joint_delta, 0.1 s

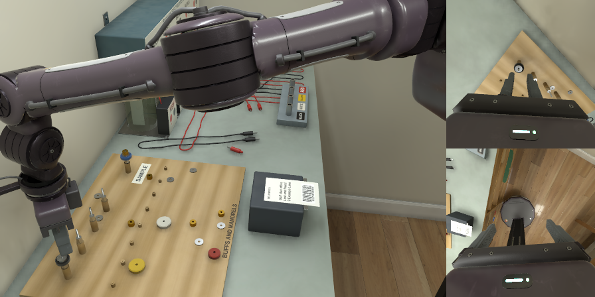R joints 157 23 -123 137 -43 40 -157, 300 -67 322, 0 0 -100, 0 -100 0, 110. L joints 92 107 -113 60 -70 10 144, 158 750 98, 1 0 -100, 99 16 1, 27. Torso joints 830. Base. Camera -377 631 635, 78 -25 -58, -30 -95 1

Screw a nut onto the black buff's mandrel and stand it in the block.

R497498498499501496499500 L504522530599481453477496 T502 B500500500
